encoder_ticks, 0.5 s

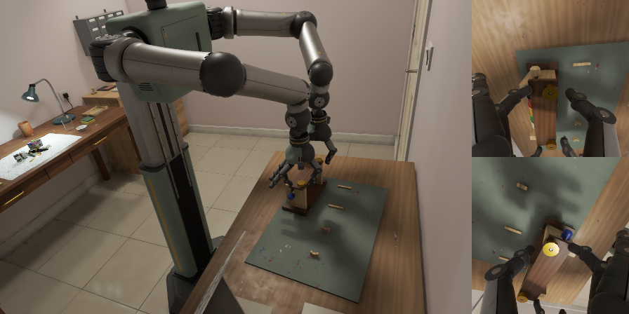R joints 86 6 -116 84 -63 -1 -38, 501 -4 132, 0 0 -100, -90 -44 0, 53, tips 0 -34 145, 23 100 131, 0 36 146, -23 98 133. L joints 82 29 -108 92 -69 -8 -36, 512 151 132, 0 1 -100, 99 -16 0, 55, tips 0 34 145, 23 -99 133, 0 -38 146, -23 -99 132. Torso joints 890. Base. Camera 814 -811 762, -49 71 -51, 86 49 -15
3031,2118,729,3002,1326,2034,1617,53,0,-34,145,23,100,131,0,36,146,-23,98,133,2982,2376,815,3100,1269,1953,1636,55,0,34,145,23,-99,133,0,-38,146,-23,-99,132,890,0,0,2048

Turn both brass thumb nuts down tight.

3060,2137,747,3048,1303,2036,1639,56,0,-34,145,23,102,129,0,37,147,-23,103,129,3018,2392,816,3137,1250,1972,1657,51,0,35,145,23,-102,129,0,-34,147,-23,-103,129,891,0,0,2048
